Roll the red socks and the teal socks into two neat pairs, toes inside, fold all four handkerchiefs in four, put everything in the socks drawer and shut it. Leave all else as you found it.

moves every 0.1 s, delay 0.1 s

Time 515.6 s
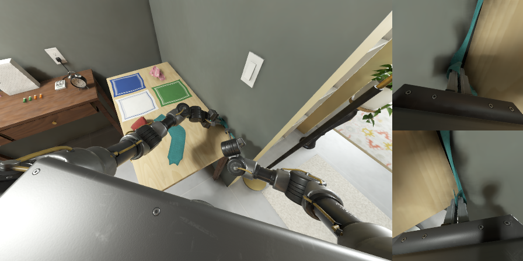C556 R559673342540579547578444527005e593623272 L540668382576561522447578465004e448617319 E515555

R500500495496505498500e497501499
R500501496496505498500e496503498
R500501496496504498500e495504497
R500502496496504498500e495505496
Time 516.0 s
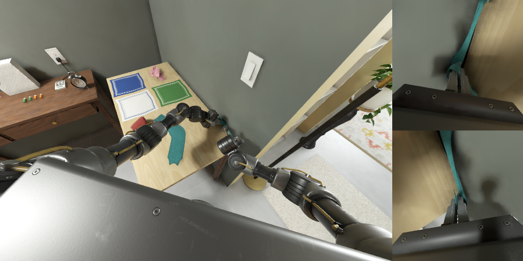C555 R557673344543580543579444526004e591624272 L540668382576561522447578465004e447617319 E515555

Re495505496
R503502495497503499500
R503502494497503499500
R504502494e496504496
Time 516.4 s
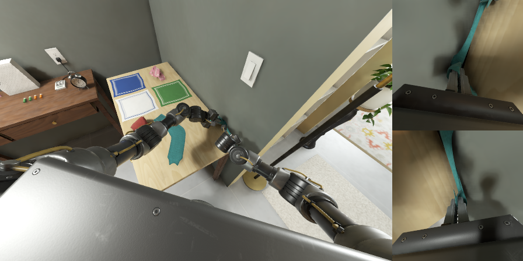C555 R556673345544581540579444525004e589625271 L540668382576561522447578465004e447617319 E515555

hold
hold
R504501493
hold
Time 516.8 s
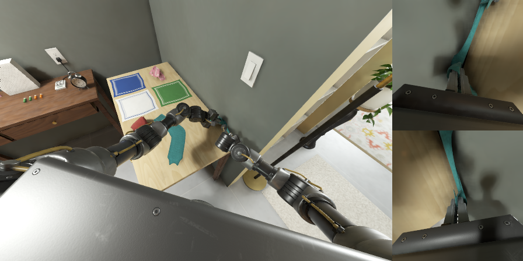C555 R556674345544581539579445525004e589626270 L540668382576561522447578465004e447617319 E515555

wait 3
R503500494
R503500495498502498500 L502499498
R502500495e493502499
R502500495498502498500e490503499
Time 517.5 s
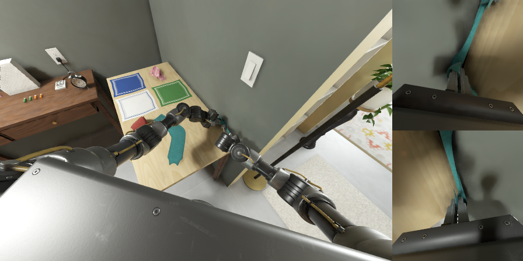C555 R556674345544581539579444525004e589626270 L540668382576561522447578465004e447617319 E515555

R502500495e490503500
R502500496e489503500 L500499499
R503500495e489503500
Re488503500
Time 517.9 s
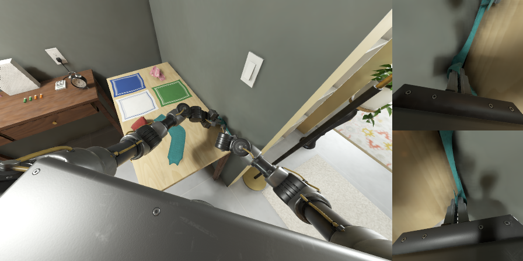C555 R556674346545580539579444524004e585627271 L540668382576561522447578465004e448617319 E515555

R504500494 L500498499
R505500493498501499500e490503499
Re490503499
R504501493
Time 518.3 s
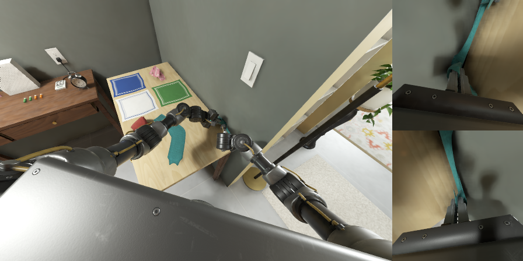C555 R556674345545581539579444525004e582627272 L540668382576561522447578465004e447617319 E515555

R504501494499501499500e494503498
Re495502498
hold
R504500494498502499500 L501499498
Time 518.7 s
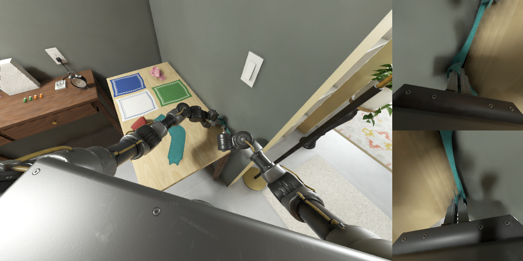C555 R556674345544581539579444525004e581627272 L540668382576561522447578465004e447617319 E515555

hold
hold
R502501495 L498498499 B500500499
R500501496 L496498499500499500500 B500500496
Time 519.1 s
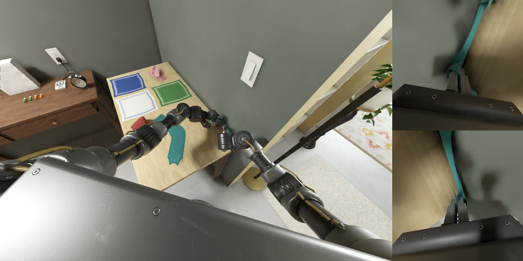C555 R557674345544581539580445525004e581627272 L540668382576561522447578465004e447617319 E515555

R499501496499500498500 L495499500 B500500491
R498500496 L495499500500499500500 B500500487
R498500497498500499500 L492499501500498500500 B500500484
R495501498498499499500 L489499501 B500500482
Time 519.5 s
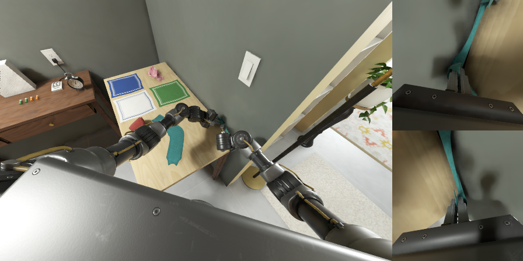C556 R554674346544581540579444526004e580626273 L538668382575561523448577464004e446618319 E515555

R493501499498499499500 L485498502501497500500 B500500480
R491501499498499498500 L482498502501497500500 B500500479
R490501499498498498500 L480498502500497500500 B500500478
R489501499498498498500 L480498502500496500500 B500500478
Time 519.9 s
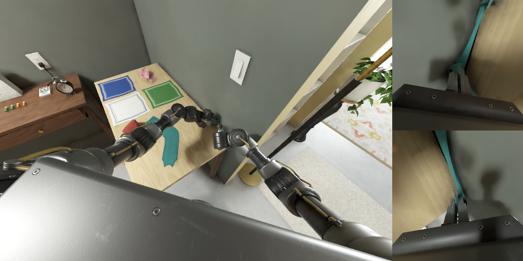C556 R549674348541581542578445530004e579624276 L531668384574561526449578462004e440620317 E515555

R490501499498499498500 L479498501500496500500 B500500479
R490501498498499498500 L479498501501496500500 B500500482
R490501497498499498500 L479498501501496500500 B500500485
R491501497498499498500 L481498500500497500500 B500500487
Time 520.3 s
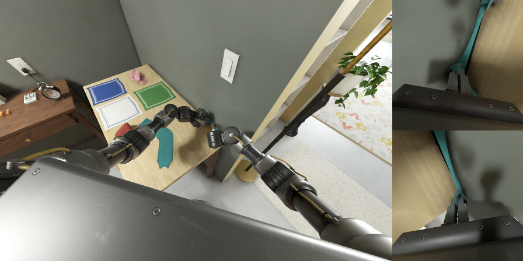C556 R541674351538581544576445535004e575621280 L521668385573562531452577459004e432622314 E515555

R493501497498499498500 L484498500500497500500 B500500491
R496502496 L488498500 B500500495
R498501496499500498500 L489498500501498500500
R498501496 L491498499
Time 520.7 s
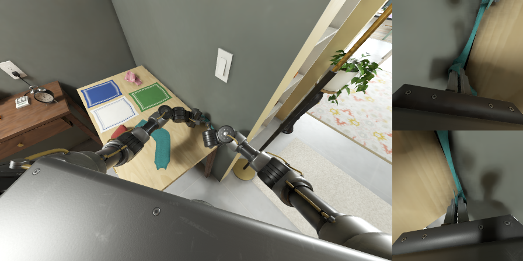C555 R536674353537581545575445537004e571619283 L514668387571561534453578458004e427623313 E515555

R500501495 L494499499500499500500
R501501495498501498500 L496499499500499500500
hold
hold
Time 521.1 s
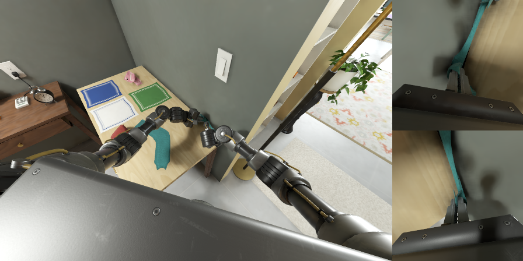C555 R534674353537581546574444538004e570619284 L511668387571561535454578457004e425623312 E515555

hold
R506500495500501500500
R511501492
R516503488499502498500
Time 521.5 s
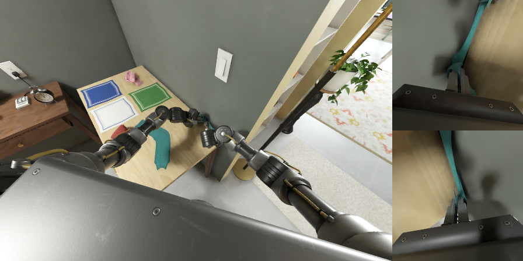C555 R534674353536581547574445538004e571619284 L511668387571561535454578457004e425623312 E515555

R517504486
R514503489
R511502490
L502498497
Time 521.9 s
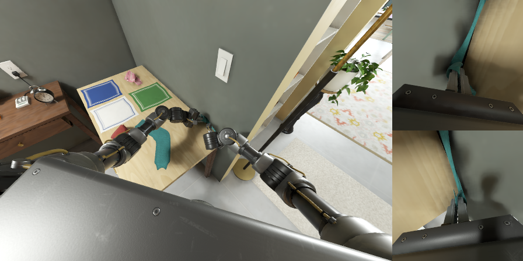C556 R538674351536580547574445538004e575620281 L511668387571561535454578457004e425623312 E515555

R510502491
hold
R510502491 L502498498
R513502487
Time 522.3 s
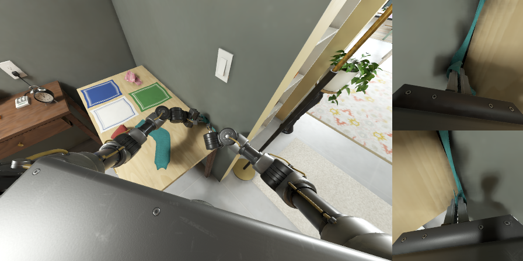C556 R538674351536580547574445538004e575620281 L511668387571561535454578457004e426623312 E515555

R516502482
R516502483
R514502486497504497500
hold
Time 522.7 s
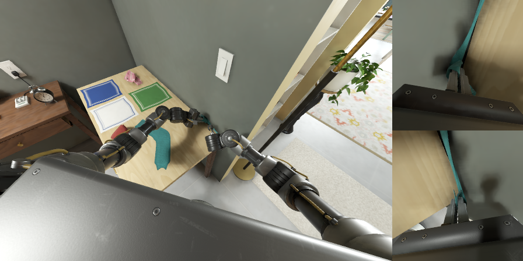C556 R539674349534581548574445539004e578622279 L512668386571561535454578457004e426623311 E515555

R513503487
hold
R514503486
R517503483
R519503481
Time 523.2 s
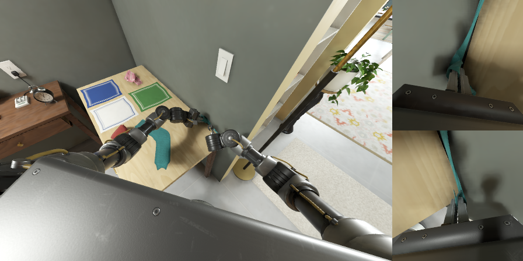C556 R539674348534581548574445539004e579622278 L512669386571561535454578457004e426623311 E515555

R518503482
hold
hold
hold
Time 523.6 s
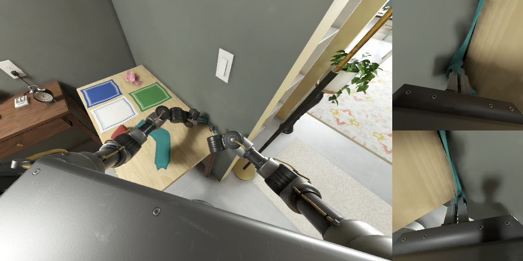C556 R541674347534581549574445539004e580623277 L512669386571561535454578457004e426623311 E515555

hold
hold
R516503483
R518503480
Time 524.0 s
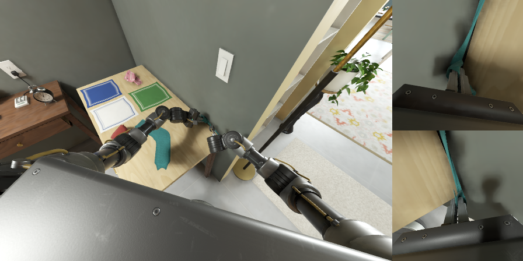C556 R541674347534581549574445539004e580623276 L512669386571561535454578457004e426623311 E515555

hold
hold
hold
R519503481
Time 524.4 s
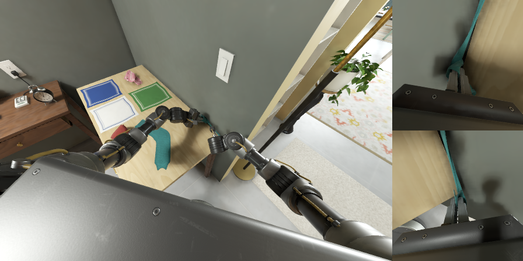C556 R541674346533581549574446539004e581623275 L512669386571561535454578457004e426623311 E515555

R520503479
R520504480
R503497495501500500500 B500500500
hold
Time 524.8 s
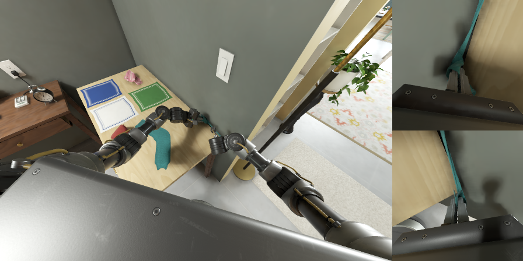C556 R542674345532581550574446540004e583622276 L512669386571561535454578457004e426623311 E515555

hold
R510503487
hold
hold
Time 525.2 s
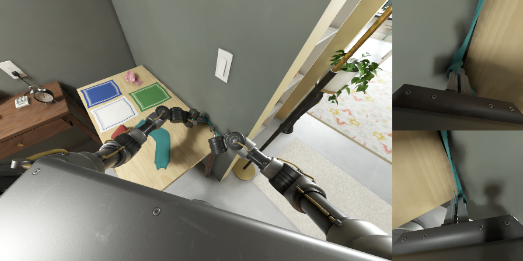C556 R539672348529580553574447540004e583622277 L512668387571561535454578457004e426623312 E515555

R506504495 L508497492501499500500
R499507506 L516496484501496501500
R498507508 L516497483501496501500
R500504502 L509498490
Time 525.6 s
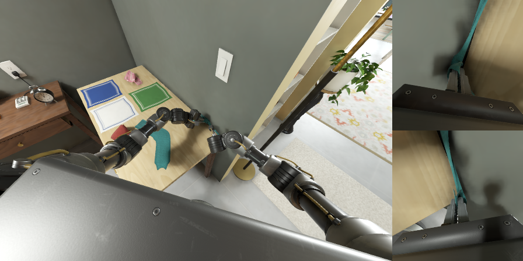C555 R537674352531580552574446539004e579618283 L515668384569562537455578456004e427626309 E515555

hold
L501499498
hold
L503498495
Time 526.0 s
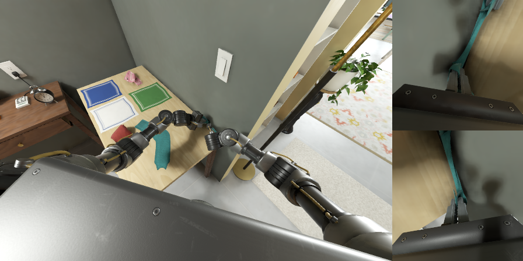C555 R537674353531580551574446539004e578618283 L515668383569562538455578455004e427626308 E515555

R506501494497503497500 L509498489
R508502493495505496500 L516499482
R508502491495505495500 L519499477
R508502490495505495500 L519498476
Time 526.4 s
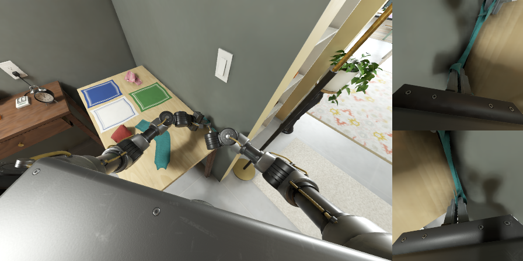C556 R538675352535581547575446539004e575620282 L518668380568562539456577455004e428628305 E515555

L516496479
R507500492498502497500
R508500491 L513496483
L514496483
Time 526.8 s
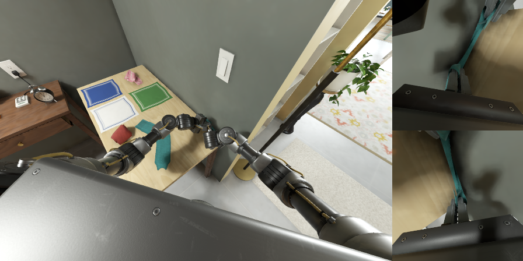C556 R538675351538581544574444538004e574620281 L520668377566562542457577454004e429629303 E515555

hold
hold
L520494472499509498500
L527493463499512497500
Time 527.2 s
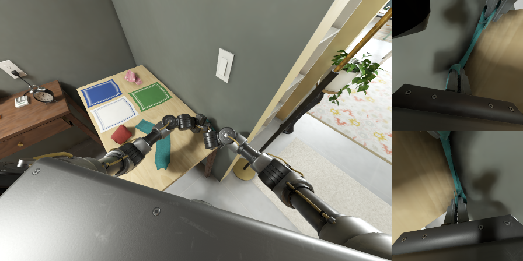C556 R539675351538581544574444538004e574620280 L521668377566562541457577453004e430629303 E515555

L526494465
L522494470
L520494473500510498500
hold
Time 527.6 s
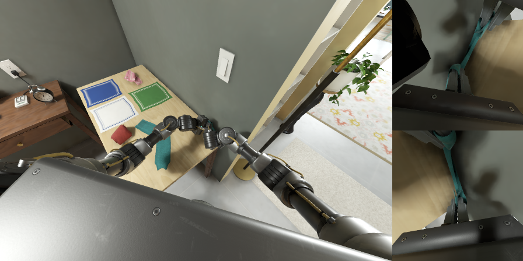C556 R539675350539581544573444538004e574620280 L523668374568562540456577454004e430630302 E515555

hold
hold
L520495472
L522495470
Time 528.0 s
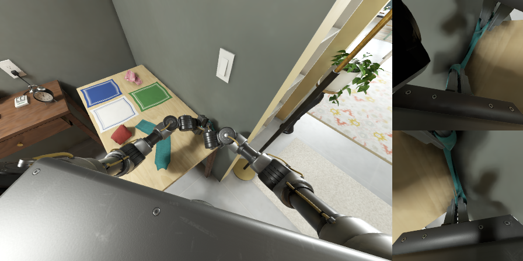C556 R539675350539581544573444538004e574620280 L524668374568562539456577455004e431630302 E515555

L522494470
hold
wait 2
L521495470
L523495469
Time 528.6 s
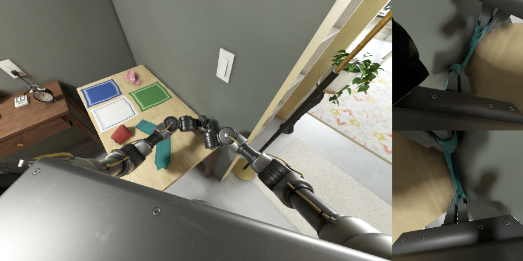C556 R539675350539581544573444538004e574620280 L524668373568562540456577455004e431630301 E515555

hold
hold
hold
L522494469
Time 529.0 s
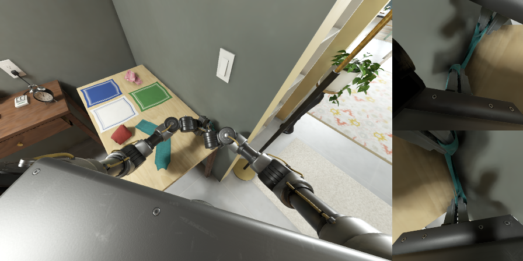C556 R539675350539581544573444538004e574620280 L525668372567562540456577454004e431630301 E515555

L523494468
L523494468
hold
hold
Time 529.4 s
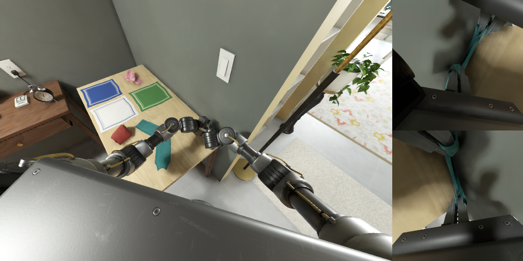C556 R539675350539581544573444538004e574620279 L525668372567562540456577454004e431631300 E515555

L524494468
L525494467
L524494467
hold
hold
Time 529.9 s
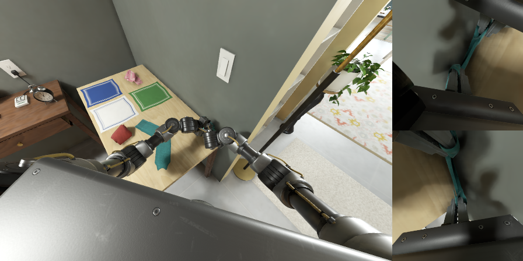C556 R539675350539581544573444538004e574620279 L526668371567562541456577454004e432631300 E515555

L524494466
L525494465
hold
R503496494501500500500 L504495494501500500500 B500500500
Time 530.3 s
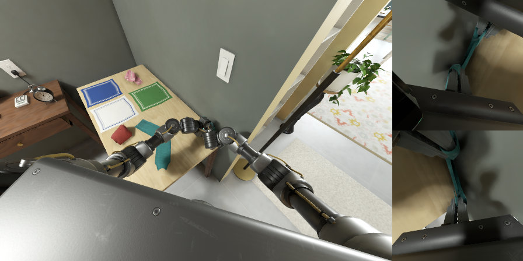C556 R539675350539581544573444538004e574621279 L526668371567562541456577454004e432631299 E515555

hold
hold
hold
L509497486500505499500
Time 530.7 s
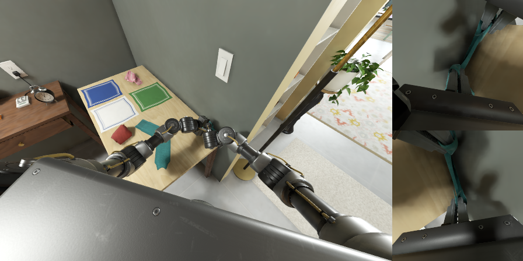C556 R538674352538581546574444538004e573620282 L524668374564563544457577453004e431631301 E515555

hold
hold
L506495491
R506500493 L501496497
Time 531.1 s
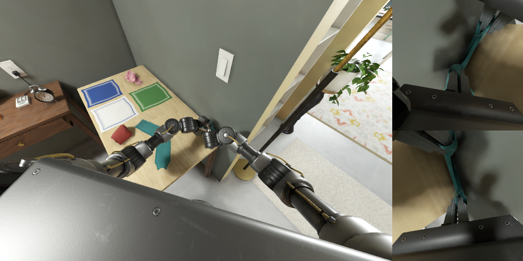C556 R538674351538581545574444538004e573620282 L523668374564563544457577453004e430631301 E515555

R507501494 L497496502
L494496504
R506501494 L495496504
L496497503
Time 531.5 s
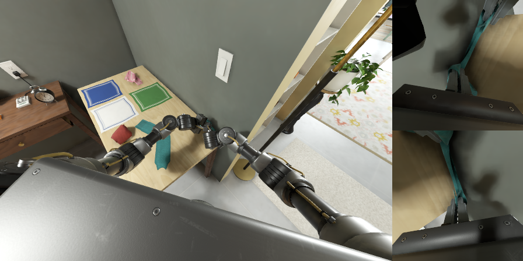C555 R538675352538581546574444538004e573620282 L520668378566563542456577454004e428629305 E515555

L498498502
hold
hold
hold
R512501487 L501499498500502500500
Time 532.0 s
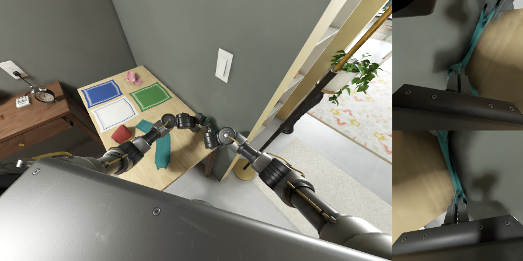C555 R538675352538580546573444538004e573620282 L519667379566562541456577454004e428628306 E515555

R518502479498502499500 L500499499500503499500
R521503476498503498500 L500499500500503499500
R521502477 L501498500500502499500
R520503479 L501498499500502499500
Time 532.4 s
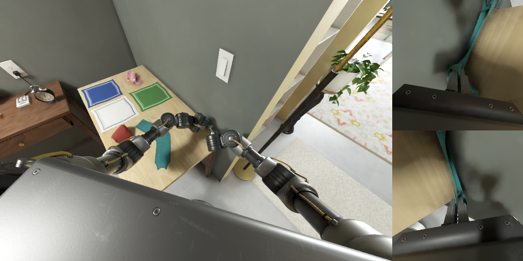C556 R541674347536581547574445538004e579624276 L519668379568562539455578455004e428627306 E515555

R520503480496505496500 L502498497
R518503482 L503497496500501500500
L504496495
R515503485
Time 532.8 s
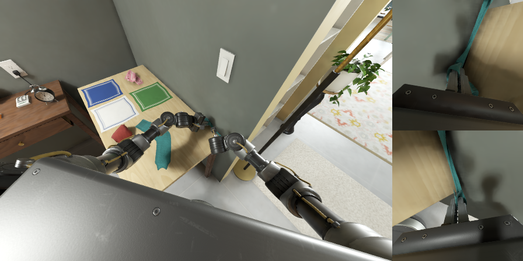C556 R543674345536581547574445539004e580625274 L520668379570561537455578456004e429627307 E515555

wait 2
L502497496
hold
R514504486 L502496495
L503495493
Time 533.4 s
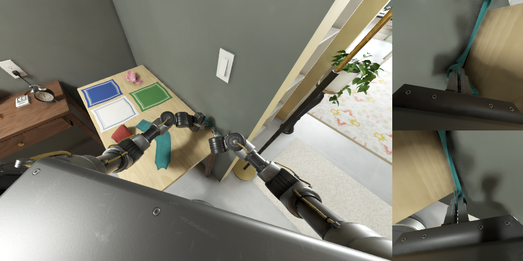C556 R543674344536581547574445539004e580625274 L520668379570561537455578455004e428627306 E515555

R514503486 L504494493
L504495494
hold
hold
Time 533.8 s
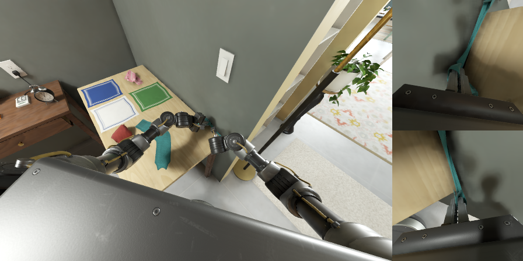C556 R543674345536581547574445539004e580625274 L520668378570561537455578455004e428627306 E515555

R516503483
R518503481
R518503481
hold
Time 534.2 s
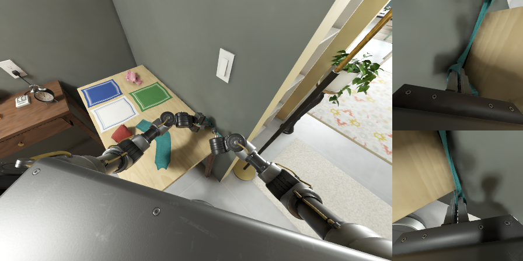C556 R544674343536581547574445539004e581626273 L520668378570561537455578455004e428627306 E515555

hold
R515504485
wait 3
L504496495
hold
hold
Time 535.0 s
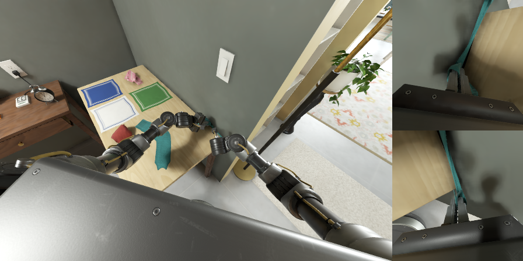C556 R544674343536581547574445539004e581626272 L520668378570561537455578455004e429627306 E515555

hold
R516504483
R517504481
hold
R517503483
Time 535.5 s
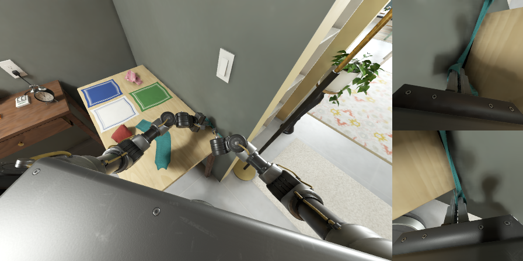C556 R545674342535581547574445539004e582626271 L520668378570561537455578455004e429627306 E515555

L504496495
hold
hold
R517504482
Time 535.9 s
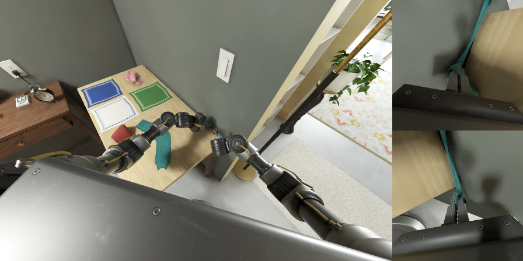C556 R545674342535581547574445539004e582626271 L520668378570561537455577455004e429627306 E515555

R519504481
R519504481
hold
hold
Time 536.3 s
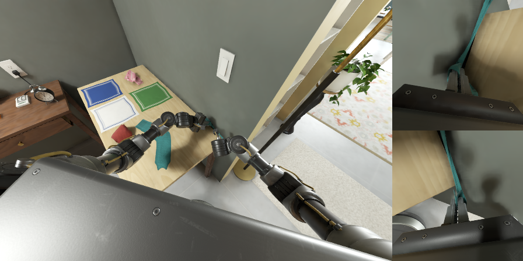C556 R546674341535581547574445539004e583627270 L521668378570561537455578455004e429627306 E515555

hold
R518503482
R519503480
hold
hold
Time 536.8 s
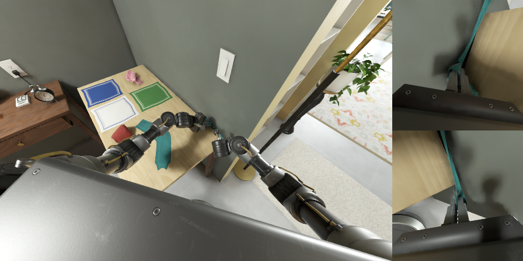C556 R546674341535581547574445539004e584627269 L521668378570561537455578455004e429627306 E515555

R503497495501500500500 B500500500
hold
hold
hold
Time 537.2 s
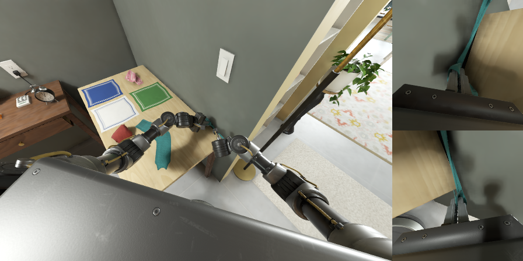C556 R543673343531580551574446540004e585625272 L520667378570562537455577455004e428627307 E515555

hold
R506504496 L501498498
R502506502 L501498499
R499506506 L500498500
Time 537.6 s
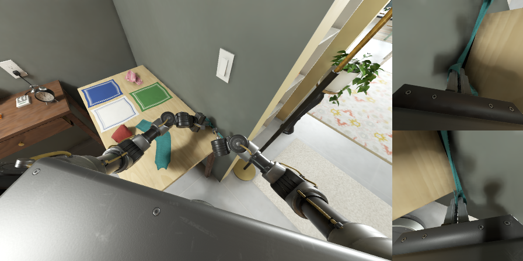C556 R543674346532580550574446539004e583623276 L520668379570562537455578456004e428627307 E515555

R497505507 L499499500
R496504506 L499499501
R497503504 L499499501
R499502501 L499499500
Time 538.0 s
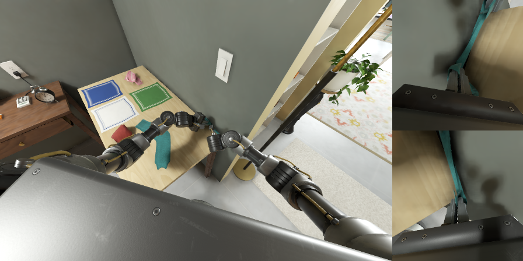C555 R540675351534580549574445538004e579620281 L519668380570561537455578456004e428627308 E515555

R501501499
hold
hold
hold
hold
